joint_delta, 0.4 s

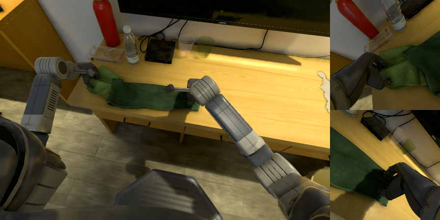R joints 15 34 -62 91 4 -79 44, 510 -12 517, 1 0 -100, 99 11 1, 32, tips 17 23 124, 22 69 125, 4 69 125, -13 65 122, -28 67 109. L joints 77 40 -65 86 40 -65 -6, 510 425 519, 2 0 -100, -100 -8 -2, 40, tips 15 -23 124, 21 -79 126, 3 -78 125, -13 -71 122, -28 -72 109. Torso joints 260. Camera 96 14 1104, 49 10 -86, 20 -98 0

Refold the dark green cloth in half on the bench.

R548476495520499507461502t498499500i500500500m500500500r500500500l500501500 L437544507430600513388498t501501500i501503499m500501500l500499500
